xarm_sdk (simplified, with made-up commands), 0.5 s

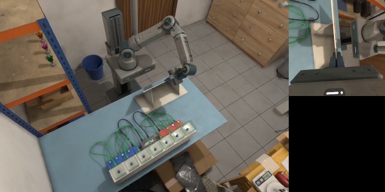R 445 115 239, -47 -30 -83, -87 1 49, 3. Base. Camera 1020 -444 1266, -45 29 -84, 52 85 2
arm.set_servo_cartesian([444.6, 114.9, 239.0, 149.2, -15.7, -81.6])
arm.set_gripper_position(22)
base.move(0.0, 0.0, 0.0)

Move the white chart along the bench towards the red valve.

arm.set_servo_cartesian([470.8, 89.3, 239.4, 149.1, -15.7, -81.5])
arm.set_gripper_position(3)
